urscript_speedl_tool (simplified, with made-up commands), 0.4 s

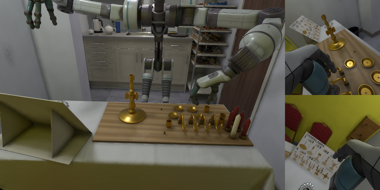R -469 78 901, 0 100 0, -16 0 -99, 119, tips 21 -14 152, 30 130 154, 6 130 155. L 295 400 725, 0 99 12, 100 0 -3, 34, tips 22 -31 153, 34 -86 154, 9 -85 154. Base. Camera 565, 1 46 89, 100 -1 0

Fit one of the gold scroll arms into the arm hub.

right: speedl(in_tool([0.000, 0.000, 0.000, 0.00, 0.00, 0.00]), a=5)
right: rq_move(0)
right: set_thumb([0.000, 0.000, 0.000])
right: set_index([0.000, 0.000, 0.000])
right: set_middle([0.000, 0.000, 0.000])
left: speedl(in_tool([-0.019, 0.042, 0.083, 0.01, 0.02, -0.05]), a=5)
left: rq_move(182)
left: set_thumb([0.000, 0.000, 0.000])
left: set_index([0.000, 0.000, 0.000])
left: set_middle([0.000, 0.000, 0.000])
set_base([0.000, 0.000, 0.000])
